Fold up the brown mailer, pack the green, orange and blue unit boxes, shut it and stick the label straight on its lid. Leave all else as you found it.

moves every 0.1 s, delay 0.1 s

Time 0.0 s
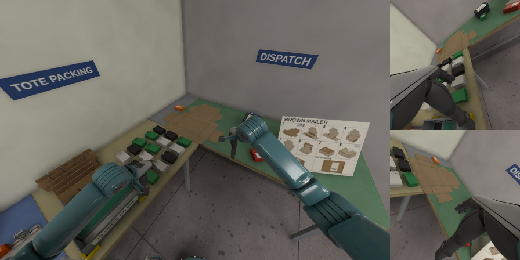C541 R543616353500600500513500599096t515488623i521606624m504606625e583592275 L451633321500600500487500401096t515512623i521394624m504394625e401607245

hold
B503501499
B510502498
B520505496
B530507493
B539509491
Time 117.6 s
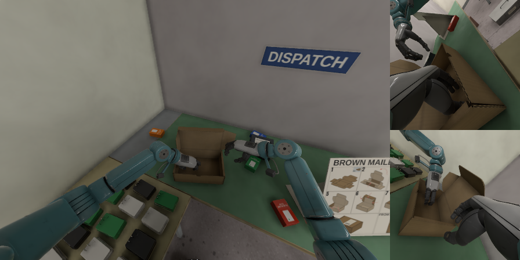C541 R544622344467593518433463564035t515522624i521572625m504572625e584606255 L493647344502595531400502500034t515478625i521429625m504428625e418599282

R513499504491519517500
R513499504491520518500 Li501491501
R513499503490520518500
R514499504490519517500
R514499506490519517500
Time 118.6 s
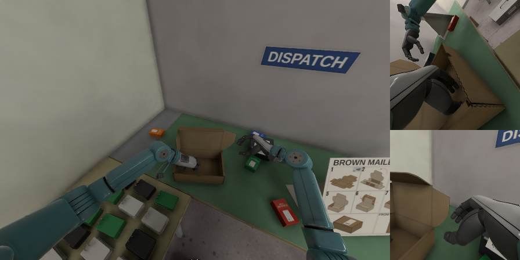C541 R554619358433570523502470595035t515522624i521572625m504572625e580608255 L493647344502595531400502500035t515478625i521428625m504428625e418599282

R475497510e498497506
R474497492503500498500e501505490
R483499481507499497500e504510477
R490504473512497495500 L500508500
R491506472516496493500
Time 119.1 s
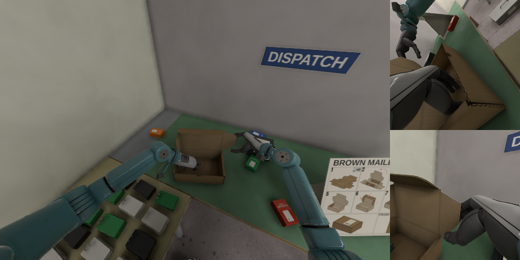C541 R544618354436571530499461592035t515522624i521573625m504572625e581610248 L493648345502595531400502500035t515478625i521428625m504428625e418599282

R485505475520495492500 Li501491502
R477504482522494491500i500498500
R471503492521494491500i500497500
R468502502519494492500
R470502512515495494500i501499500
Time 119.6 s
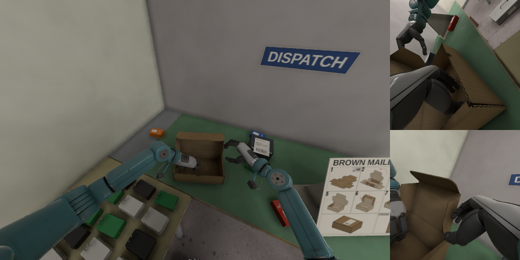C541 R533620347443565550483431571034t515522624i520571625m504572625e580614238 L493647345502595531400502500034t515478625i521429625m504428625e418599282

R474502519512497495500
R479503524508498497500e492495525 Li501490501
R484504525504498498500i501502500e498492527
R491503517i500501500e500493519
R497501507m501503501
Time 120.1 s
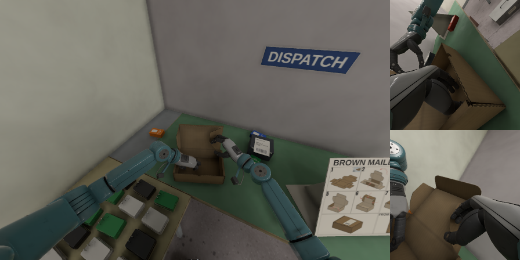C541 R523620357444561556477424560034t515522624i521571625m504570625e577611249 L493647345502595531400502500035t515478625i521428625m504428625e418599282

hold
R501501502m500504501
hold
hold
R507500489499501500500t500497500i500503500m500507501
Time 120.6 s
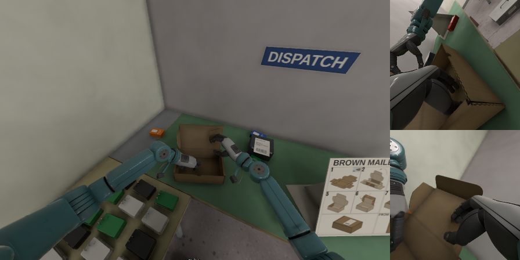C541 R523620358444561556477424560034t515522624i521572625m504571625e577611249 L493647345502595531400502500035t515478625i521428625m504428625e418599282

R514499478497501501500t500492500i500509500m500514501
R521499476493502503500t501486500i500514500m500520500
R525498481488503505500t501483500i500516500m500524498
R529499488484503507500i500512500
R533500493482503507500t500493500i500509500m500503500 Li501491502
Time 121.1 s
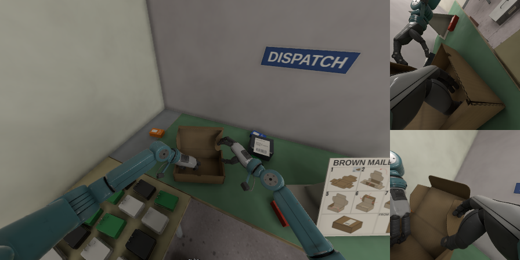C541 R535619347443566548484433573073t515505624i521589625m504598624e586612239 L493647345502595531400502500035t515478625i521428625m504428625e418599282

R537501493487501500500i500503500m500495501
R539502491493498490500m500493501 L500505499
R534506490497494479500i500499500e529486499 L499487499
R527510489498490471500e527484503 L499467498
R522512491499488467500 L495455491i500502499
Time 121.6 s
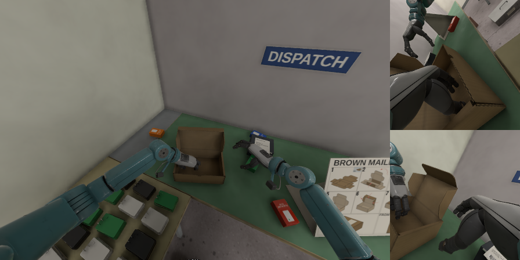C541 R553622341460584535465450579075t515502624i521592625m504592625e600605237 L492641344501595531400501500039t515478625i522420627m504428625e416598283

R521512496499488466500 L489457479500499500500i499507499
R522513503499488466500 L479466472498496499500i499508499
R523514509499488466500 L470475472495491498500i500505499
R523515513499489467500 L457486480490482495500
R521514514499490469500 L446494489485474492500e461493467
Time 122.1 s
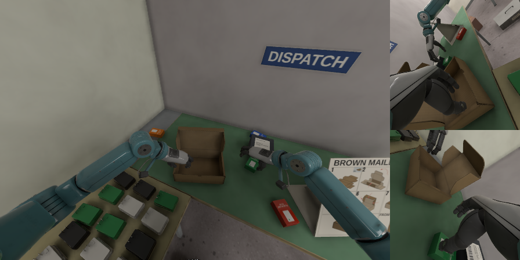C541 R567630343511595531428487568074t515502624i521592625m504592625e607596248 L479624331500597524401504485035t515478625i521428626m504428625e400594276

R512508510500493480500 L442498497483470491500
R504503504 L445498505483468491500
L453495519484468491500
L461493533484469491500
L468491543484470491500
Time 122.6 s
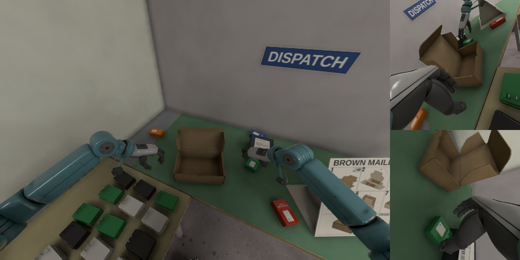C541 R571632346525591532422500563074t515502624i521592625m504592625e606594252 L452622337512599496427506432035t515478625i522428625m504428625e388589266

L474490545486472492500
L484494530491482496500
L494498513496493499500
L499500503
hold
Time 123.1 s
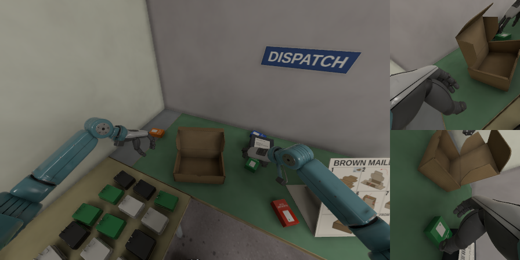C541 R571632346525591532422500563074t515502624i521592625m504592625e606594251 L445619350522596486449499414035t515478625i522428625m504428625e391588273

L500500500501500500500
L500500500
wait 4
L500500499
hold
hold
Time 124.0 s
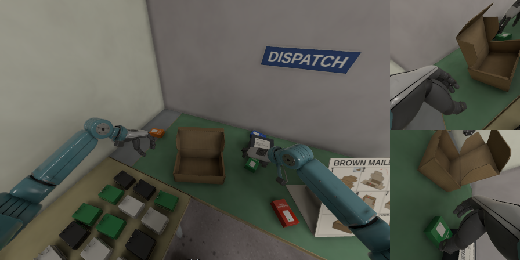C541 R571632346525591532422500563074t515502624i521592625m504592625e606594251 L445619349522597487449500414035t515478625i522428625m504428625e391588272

hold
R507513508
R513524516
R512526515
R507523509
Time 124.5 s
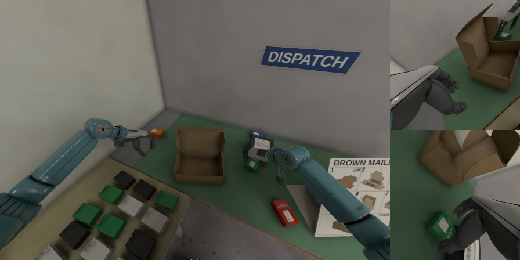C541 R575640350525592531422500563074t515502624i521592625m504592625e604595254 L445619349522597487449500414035t515478625i522428625m504428625e391588272

R504521504500500499500
R502519503
R502512502
R501504501
hold
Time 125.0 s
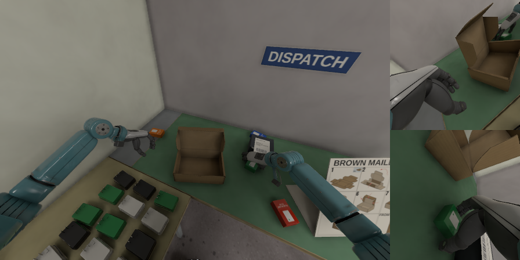C541 R577648352526591531422500563074t515502624i521592625m504592625e602596255 L445619349522597487449500414035t515478625i522428625m504428625e391588272

hold
Rt500505500i500495500m500495500 Lt500506500i500494500m500494501
Lt500511500i500489500m500489501
Rm500495500 Lt500516500i500484500m500484500
Rt500504500i500495500m500495500 Lt500518500i500483500m501483500
Rt500504500i500495500m500495500 Lt500518500i500482500m501482500
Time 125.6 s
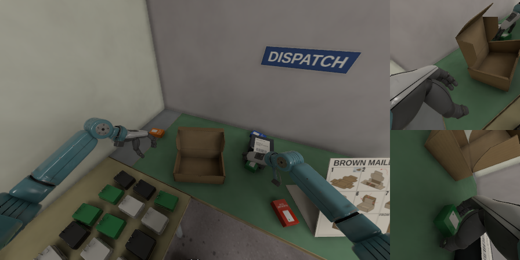C541 R577648352526591531422500563064t515507624i521586625m504586625e602596255 L445619349522597487449500414066t515493625i522412626m504412626e391588272

Rt500504500i500495500m500495500 Lt500517499i500484499m500484500
Rt500504500i500495500m500495500
Rt500504500i500495500m500495500
Rt500504500i500495500m500495500
Rt500504500i500495500m500495500
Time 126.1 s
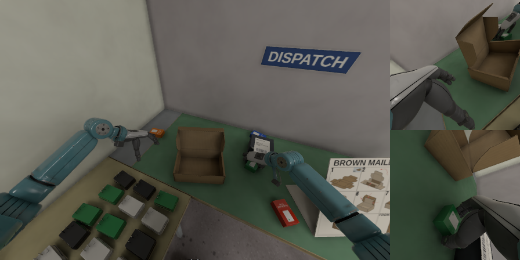C541 R576648352526591532422500563051t515512625i521579626m505578625e602596255 L445619349522597487449500414096t515510624i522396625m504397626e391588272

Rt499500500i500499500m499500500
Rt500506500i500497500m500499500
Rt501512499i500494499m500497499
Rt501516498i500491499m500495499
L500500503500494499500
Rt501515498i500489499m500493499 L500501507500484498500
